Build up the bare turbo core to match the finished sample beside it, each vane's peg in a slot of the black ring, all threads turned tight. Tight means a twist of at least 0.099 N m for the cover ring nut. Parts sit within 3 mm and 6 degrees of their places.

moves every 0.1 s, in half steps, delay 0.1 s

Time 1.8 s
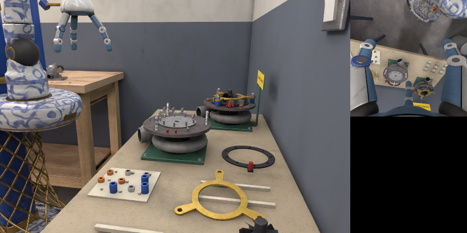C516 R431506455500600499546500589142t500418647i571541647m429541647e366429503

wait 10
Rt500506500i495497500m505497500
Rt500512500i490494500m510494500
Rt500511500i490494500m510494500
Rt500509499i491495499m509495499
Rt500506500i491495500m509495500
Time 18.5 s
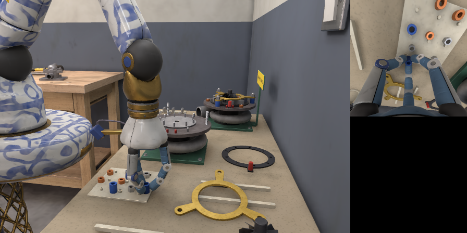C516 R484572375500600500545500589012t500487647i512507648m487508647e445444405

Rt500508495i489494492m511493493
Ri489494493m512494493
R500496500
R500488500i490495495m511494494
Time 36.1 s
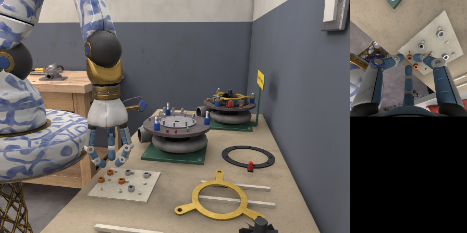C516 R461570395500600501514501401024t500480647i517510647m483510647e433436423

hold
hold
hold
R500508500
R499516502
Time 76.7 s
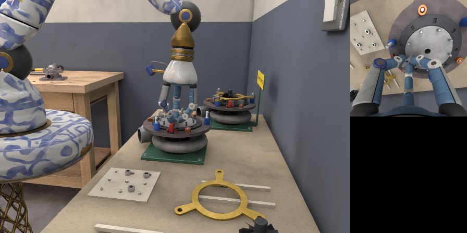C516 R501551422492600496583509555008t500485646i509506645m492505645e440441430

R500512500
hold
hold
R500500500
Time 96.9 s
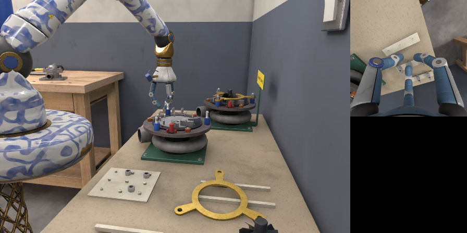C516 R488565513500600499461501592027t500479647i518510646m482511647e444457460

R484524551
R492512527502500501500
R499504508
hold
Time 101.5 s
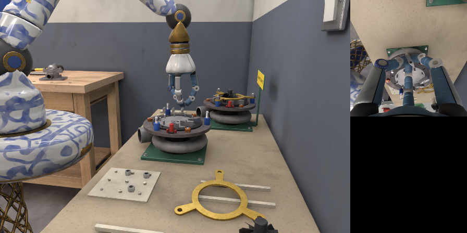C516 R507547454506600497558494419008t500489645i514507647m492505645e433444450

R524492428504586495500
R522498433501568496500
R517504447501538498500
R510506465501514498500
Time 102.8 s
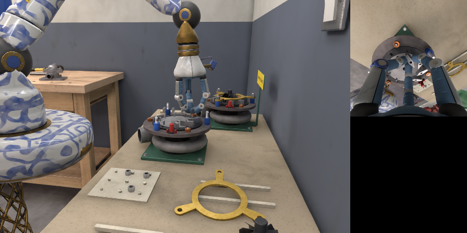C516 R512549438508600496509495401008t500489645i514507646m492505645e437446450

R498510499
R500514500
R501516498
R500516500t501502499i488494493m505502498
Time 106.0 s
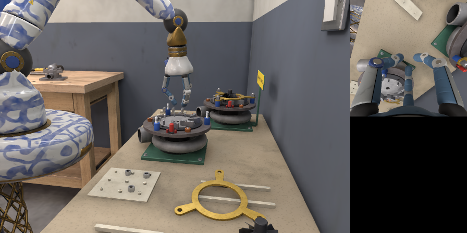C516 R505552476508599507598491517027t500479647i518511647m481510647e435444448

R486522567496402499500
R486524567496402499500
R486524567496402499500
R487526565494400500500
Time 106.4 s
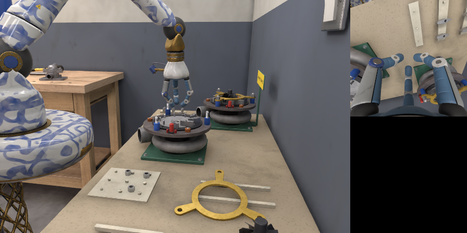C516 R502557490503600507563493577027t500479647i518511647m481510647e440448451

R486526567494402500500
R486526567494402500500e521534529
R486526567494402498500e520536533
R487528570494404498500e520540533
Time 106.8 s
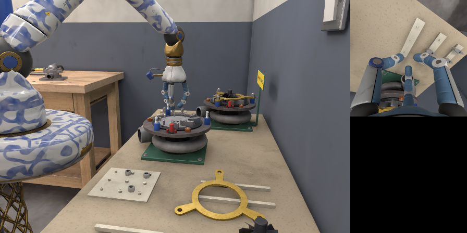C516 R499562502501600503507497600027t500479647i518511647m481510647e445455457

R486528569494412500500e519544535
R487526559496440501500
R489522549498470499500
R495512526
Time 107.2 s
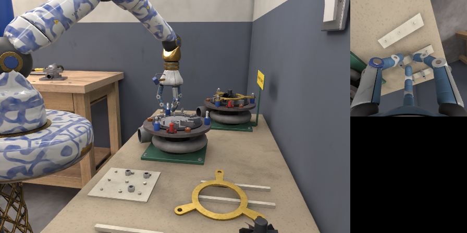C516 R496567515500600499462501592027t500479647i518511647m481510647e448464464

R498504510503498499500
hold
hold
R500510500500500500500
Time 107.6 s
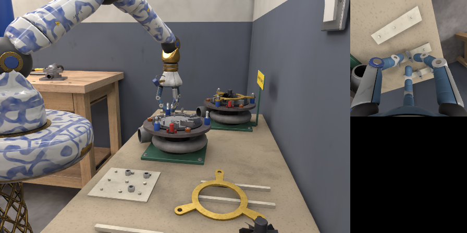C516 R497568516500600500461500592027t500479647i518511647m481510647e448464464

R500520500
R500524500500498500500
R500522500
R500514500
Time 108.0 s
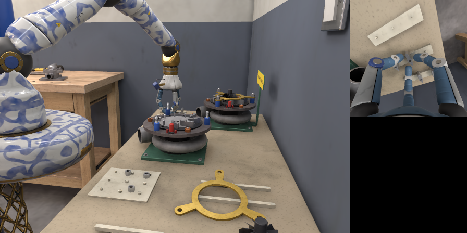C516 R497573516500600500460500592027t500479647i518511647m481510647e450466465

hold
hold
R500498500
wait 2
Rt500505500i496497500m505498500
hold
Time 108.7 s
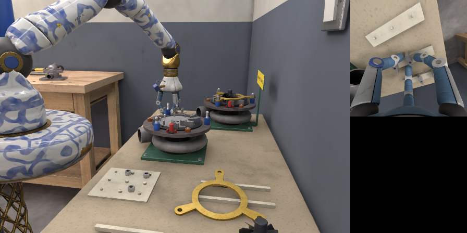C516 R497573516500600500460500592025t500480647i517510647m482510647e450467465

Rt500505500i496497500m505498500
Rt500505500i495498500m505497500
Rt500505500i495498500m504497500
Rt500505500i499500500m505497500
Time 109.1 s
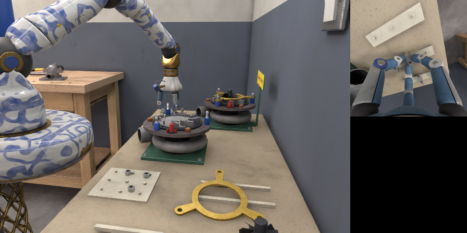C516 R497573516500600500460500592013t500486647i513508647m487507647e450467465

Rt500502499i496497498m504498498
Rt500505497i492494495m508497495
Rt500507495i487492492m511495493
Rm509497495
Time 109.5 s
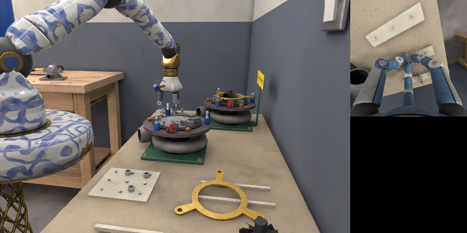C516 R497573516500600500460500592009t500489646i513507647m490504645e450467465

R500496500
R500488500i489493494m508500497
R501474492500504500500
R504458478500510500500
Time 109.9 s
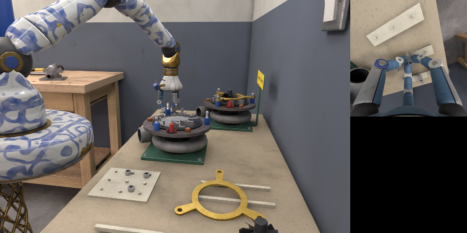C516 R497570516500600500461500592008t500489645i513507647m490504645e449465464

R507452458500530500500
R508454441501560498500i489492493m509501496
R509460429501582498500
R510464425501590498500
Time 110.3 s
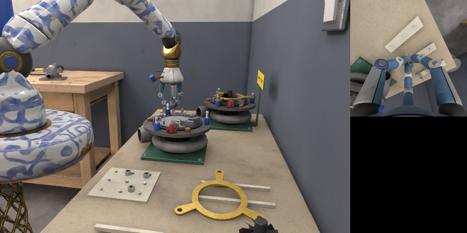C516 R498561505502600501498499600008t500489645i514507647m491505645e445456458

R510468425501592498500
R510472425501594498500
R511474423503594499500t500504498i487492493m507501497e473470482
R511474423503592499500
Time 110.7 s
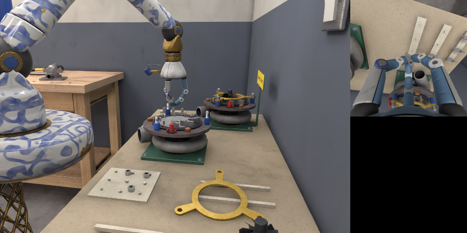C516 R500555489503600501560497580008t500489645i514507647m491505645e439449453

R511476423503592499500
R511478423503592499500
R511480423504592499500
R511480423505592498500
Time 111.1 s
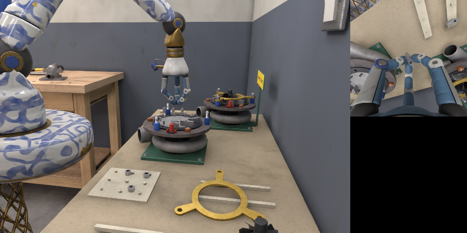C516 R503550471505600502598494517008t500489645i514507647m491505645e435444448

R511482421504592499500t501504498m507502497
R511484423504592499500
R511486421506590500500
R510488421507584498500e491492490
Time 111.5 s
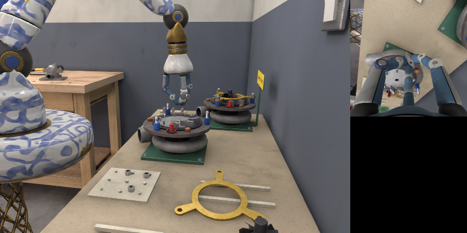C516 R505547456507600502592494460009t500489645i514507647m491505645e433441444

R509494429504564499500t501504498i486492492m507502498e496496492
R507504445501538498500
R507508464500516500500
R504504484
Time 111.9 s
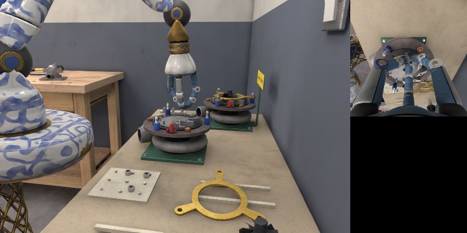C516 R507547444508600503574496433009t500489645i514507647m491506645e433440442

R501500496
Rt501503499
hold
R500502500
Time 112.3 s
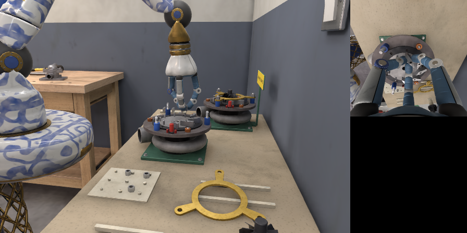C516 R507547444508600502574495433009t500489645i514507647m491506645e433441442

R498508499500504500500
R499512497500508500500
R500510500
R500510500
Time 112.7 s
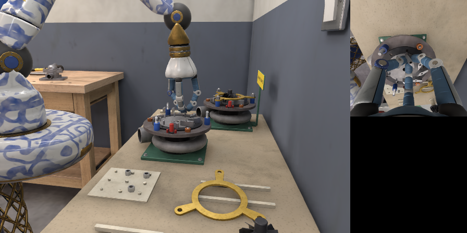C516 R507549444508600502572495431009t500489645i514507647m491506645e434441443

R500512500
R500514500
R500516500
R500512500
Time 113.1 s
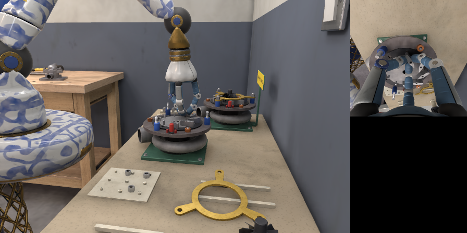C516 R507553444508600502572495431009t500489645i514507647m491506645e435442444

hold
hold
Rt501503499i489494494m505501499
Rt500501499i496498498m502500499
